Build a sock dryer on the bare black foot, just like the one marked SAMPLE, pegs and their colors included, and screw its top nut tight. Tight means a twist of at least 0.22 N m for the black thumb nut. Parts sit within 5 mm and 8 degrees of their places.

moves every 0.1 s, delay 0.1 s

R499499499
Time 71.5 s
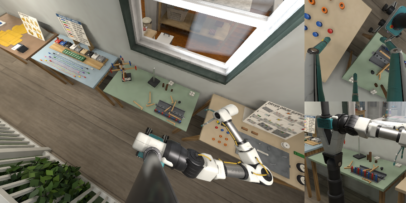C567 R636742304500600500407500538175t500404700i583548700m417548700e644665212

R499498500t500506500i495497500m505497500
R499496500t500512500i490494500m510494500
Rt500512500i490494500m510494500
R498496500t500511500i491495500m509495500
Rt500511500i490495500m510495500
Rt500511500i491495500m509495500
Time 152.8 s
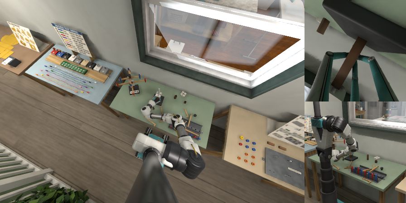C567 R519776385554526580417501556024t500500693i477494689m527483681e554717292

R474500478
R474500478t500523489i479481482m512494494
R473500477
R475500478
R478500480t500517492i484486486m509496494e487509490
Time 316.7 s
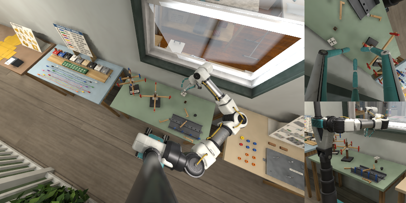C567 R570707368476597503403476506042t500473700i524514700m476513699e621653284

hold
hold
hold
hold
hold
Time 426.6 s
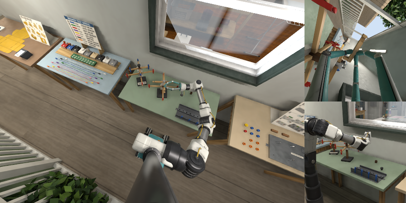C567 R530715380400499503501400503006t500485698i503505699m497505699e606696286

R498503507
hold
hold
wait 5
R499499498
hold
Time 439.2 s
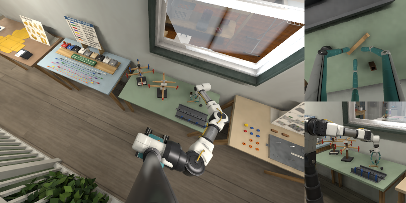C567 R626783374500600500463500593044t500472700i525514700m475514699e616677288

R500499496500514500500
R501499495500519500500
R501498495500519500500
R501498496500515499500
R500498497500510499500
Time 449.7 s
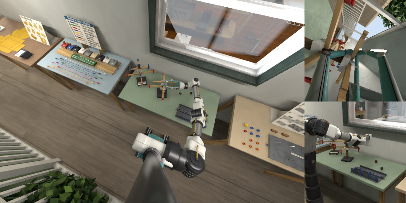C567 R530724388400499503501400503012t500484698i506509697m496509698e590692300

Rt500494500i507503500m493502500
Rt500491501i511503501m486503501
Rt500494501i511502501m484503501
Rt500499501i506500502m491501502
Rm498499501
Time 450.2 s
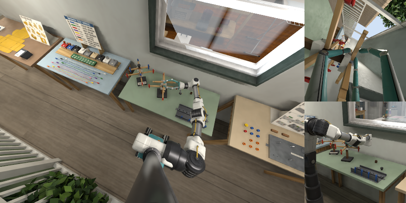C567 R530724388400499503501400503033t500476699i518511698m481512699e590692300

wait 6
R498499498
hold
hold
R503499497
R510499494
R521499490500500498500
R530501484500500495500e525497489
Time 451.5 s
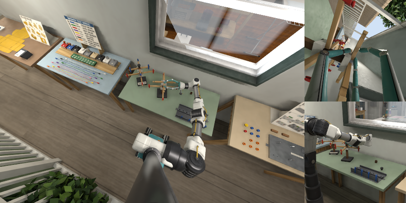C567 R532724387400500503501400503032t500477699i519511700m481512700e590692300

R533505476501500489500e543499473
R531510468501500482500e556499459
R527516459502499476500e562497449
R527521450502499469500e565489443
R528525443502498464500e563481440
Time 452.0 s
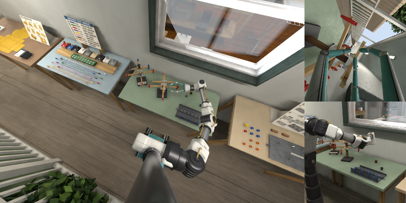C567 R544729378402519503481402502032t500477699i519511700m480511700e607692288

R530528438502498460500e559473440
R530529436502497459500e551469444
R530529436502497458500
R530530436502496458500
R529530437502496458500
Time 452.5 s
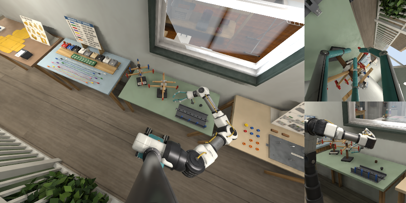C567 R558744355425566502434425498032t500477699i519511700m480511700e629683266

R528531437501496459500
R528532438501496459500
R527532439500496459500
R525530445500496462500
R521525453500496467500
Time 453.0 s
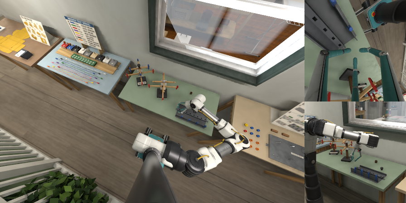C567 R573760331471596500405471492032t500477699i519511700m480511700e638676252

R516519465500497475500
R510512476500498483500
R505506486
R502503493500499495500
hold
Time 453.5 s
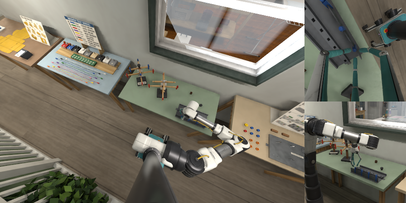C567 R581766319498600500401498489032t500477699i519511700m480511700e638677249

R499500498
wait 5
R499499500
R500499501
hold
hold
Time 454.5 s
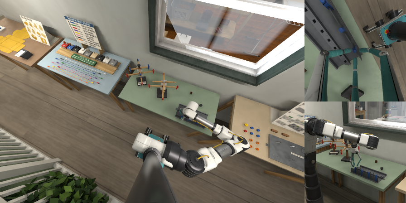C567 R581767319500600500401500488032t500477699i519511700m480511700e638678249

hold
hold
R499504500
R499509500500500499500
R499513500
R499514500
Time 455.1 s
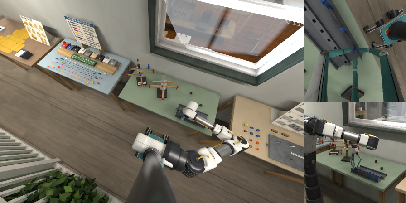C567 R582768319500600500401500488032t500477699i519511700m480511700e638678250

R499510500
hold
hold
Rt500502500i498498500m503499500
Rt500504500i496497500m505498500
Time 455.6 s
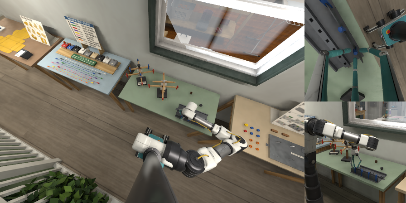C567 R582772319500600500401500488032t500478699i519511700m480511700e637680250

Rt500504500i496497500m504497500
Rt500504500i495498500m504497500
Rt500504500i495498500m504497500
Rt500504500i495498500m505498500
Rt500504500i496497500m505498500
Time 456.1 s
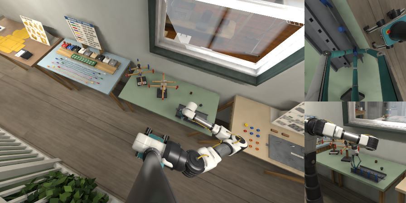C567 R582772319500600500401500488017t500484699i512507700m487507700e637680250

Rt500504500i496497500m504498500
Rt500504500i500499500m504497500
Rt500501500i498499499m502499499
Rt500504498i492496497m507496497
Rt500507497i488493495m510494495
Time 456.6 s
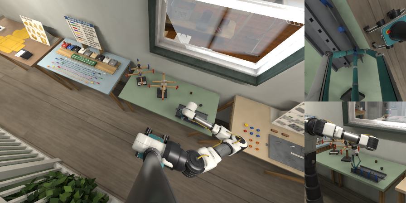C567 R582772319500600500401500488011t500488700i510506700m491506700e637680250

hold
hold
R499493499i490494496
R499486499e503491499
R499475500e505485499
R499466500
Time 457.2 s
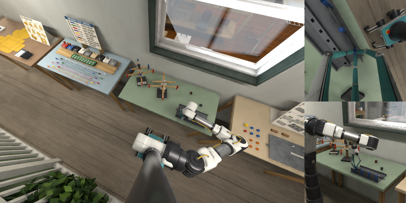C567 R582770319501600500401501488009t500488699i509505699m492505699e638679250

R498459500500499500500
R496454502500496500500
R488448510500486500500
R480442518500475500500
R471436527500465500500
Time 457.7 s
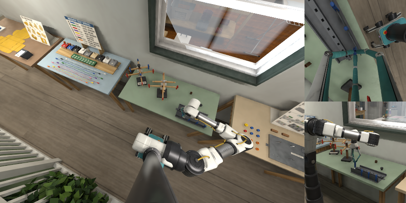C567 R580753321500600501402500481009t500488699i509505699m492505699e639672251

R467433531500458499500
R465432533501455499500
R464432533501454499500
R463432533501454499500e481463546
R463433533501454499500
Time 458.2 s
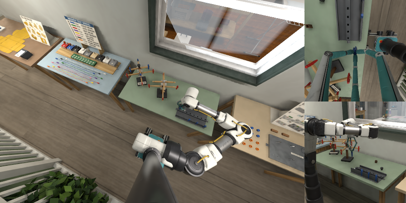C567 R568728333500600502427502432009t500488699i509505699m492505699e635662267

R461438536501454499500
R459446538501454499500
R454457543501454499500
R451467546501454499500
R446479551502454499500
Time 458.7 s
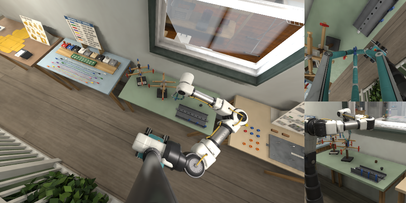C567 R553707348500600503480503402009t500488699i509505699m492505699e624649286

R445488552502455498500t500508497i489493495m511494496
R447494550502459498500t500509497i487492495m512494495e449495542
R453497545502464498500t500510496i486491494m513493494e454495534
R464499533502473499500t500510497m513492495
R475499522502481499500
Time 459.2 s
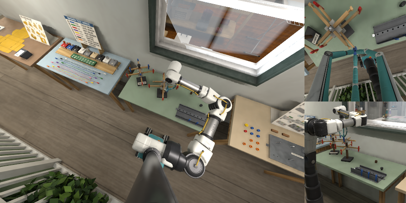C567 R535703365500600504531504405008t500489699i509505699m492505699e604646303

R485499512502489500500
R492499506t500508497i488493495m511494495
R496499503501497500500t500506498i490494496m508495497
hold
R498499500
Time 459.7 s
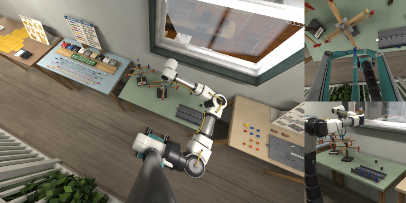C567 R529703371499600506547505412009t500488699i509505699m492505699e598645307

R498499499
hold
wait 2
R498502498499503500500
R498504497499506501500
hold
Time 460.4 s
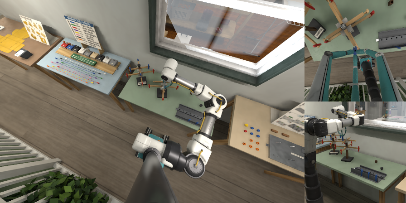C567 R529703371500600506547505412009t500488699i509505699m492505699e598645308

hold
R499502499
R499503499
R498505500499500500500
R498508500
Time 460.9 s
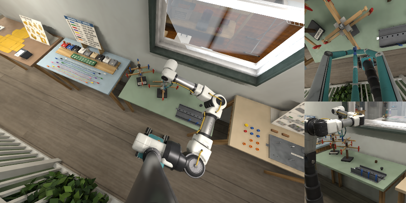C567 R529704370499600505543505410009t500488699i509505699m492505699e598646307

R498513500
R498519500
R499524500
R499526500
R499522500
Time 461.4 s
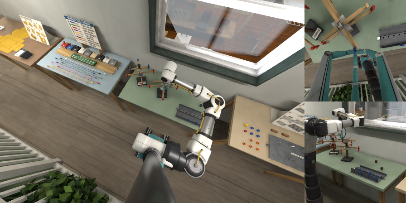C567 R529710371499600504543504410009t500488699i509505699m492505699e598650308

R498517500
R499510500
Ri490495496m509494496
hold
hold
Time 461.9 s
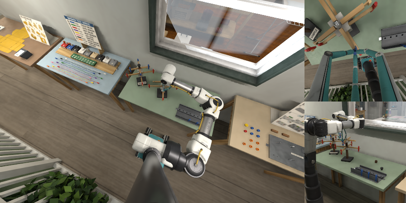C567 R529717371499600504543504410009t500488699i509505699m492505699e598653307

hold
R498499499t500503499i495497498m505497498
Rt500501500i500500501m500500501
Rt500499500i501501500m499501500
Rt500498500i501501500m499501500
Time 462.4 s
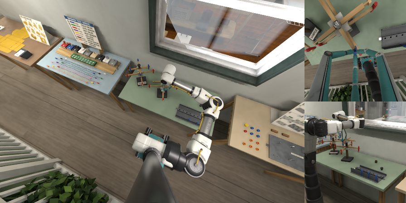C567 R529717371499600504543504410011t500488699i510506700m491506700e598654307

Rt500498500i502501499m498501499
Rt500497500m498501500
Rt500494500i507504500m493504500
hold
hold
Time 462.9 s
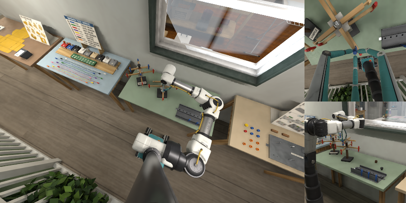C567 R529717371499600504543504410023t500482699i515509699m486509700e598654307

Rm498501500
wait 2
R499494499
R499488499
R501479497500501500500
R504476493500503500500t500498501i502501500m498501500
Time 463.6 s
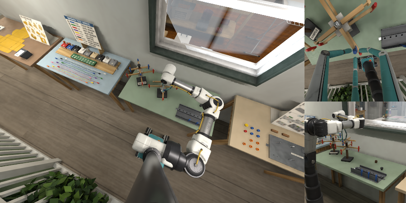C567 R529716371499600504543504410028t500480699i518510700m482511700e598653307

R516489483500510500500e519494488
R530508472500517500500e534504477
R542525463499523500500t500499500
R549536458499526501500
R551540456498528501500
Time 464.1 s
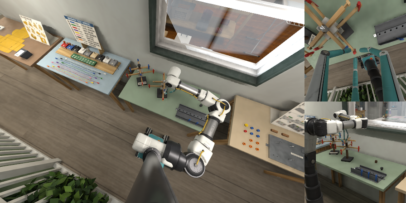C567 R539716363499600504526504404033t500478700i520511700m481512700e607652302

R551541454498528501500
R550541454498528501500
R550541454498528500500
R551542454498529500500
R551542454499529500500
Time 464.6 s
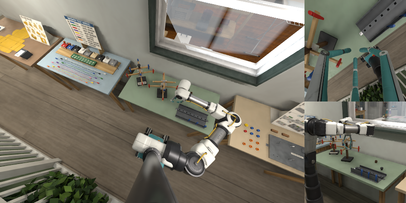C567 R559732346499600503488503401033t500478700i520511700m481512700e625662284

R551541455499529500500
R551541454499528500500e529513435
R550541454498528500500e525510436
R550541454498528500500e521508436
R551541454499528500500e517507436
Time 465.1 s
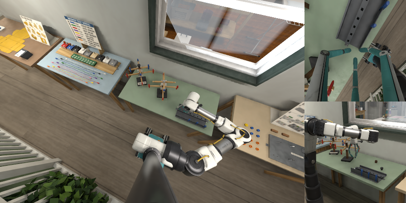C567 R579748329499600502452501412033t500477700i520511700m481512700e637669260

R550540456499528499500e515505436
R546537459499526499500e511502444
R540532465499522499500
R529523473499516499500
R519515482500511499500
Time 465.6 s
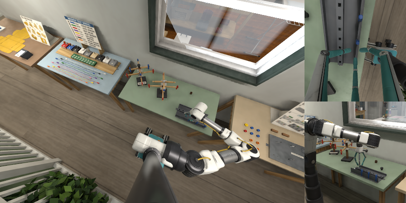C567 R597763314500600500425500434033t500477700i520511700m481512700e642671238

R510508490
R505504494500504500500
hold
R500500499
hold
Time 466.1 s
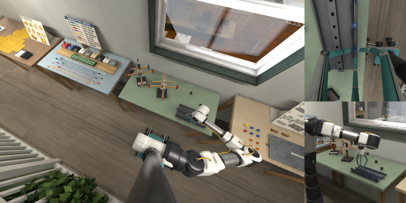C567 R601766310500600500420500440033t500477700i520511700m481512700e643671233

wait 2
R499503500
R499508500
R500513500
R500514500
hold
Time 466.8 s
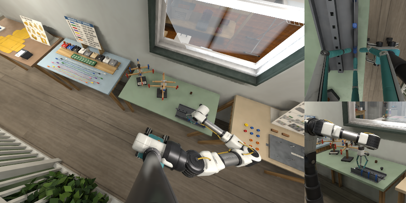C567 R602769311500600500420500440033t500477700i520511700m481512700e643671233

R499505500
hold
Rt500504500i497498500m503498500
Rt500506500i495497500m505497500
Rt500506500
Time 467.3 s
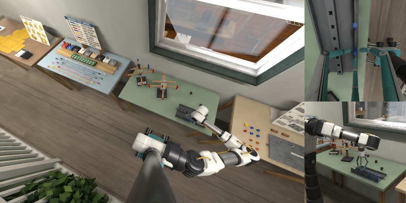C567 R602771311500600500420500440031t500478700i519511700m481511700e643673233

Rt500506500i495497500m505497500
Rt500506500i495497500m505497500
Rt500506500i495497500m505497500
Rt500506500i495497500m505497500
Rt500501500i499500500m501499500
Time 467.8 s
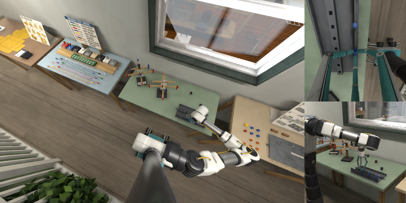C567 R602772311500600500420500440012t500489700i511506700m489507700e643673233

Rt500505498i494497497m506496497
Rt500509496i489493495m511493495
Rt500512495i485491493m515491493
Rm514492494
Rt500510496i486492494
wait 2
R499493499
R499487499
R499476499
R498467499
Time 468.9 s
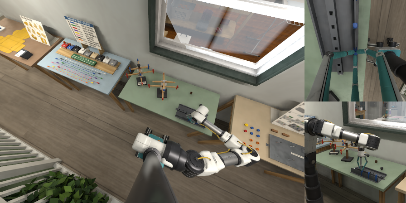C567 R602770311500600500420500440008t500491699i510506699m491505699e643672233

R498460500
R497455503500499500500
R492451513500498500500
R486448525499496500500
R479445536499495500500m515493494e498485539
